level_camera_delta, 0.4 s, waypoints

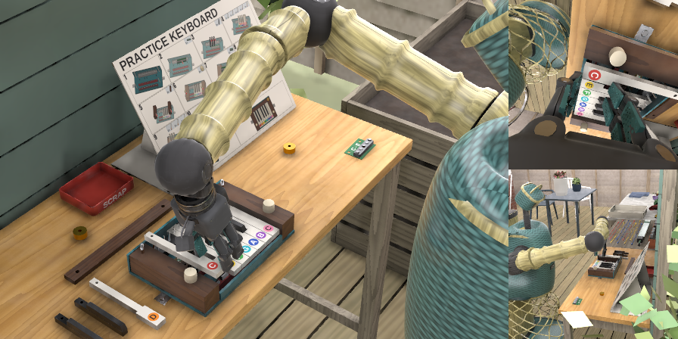R -62 963 1032, 19 95 24, -80 1 60, 47. Camera 1049, 0 61 79, 100 0 0

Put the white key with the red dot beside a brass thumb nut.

R514491524509542510490
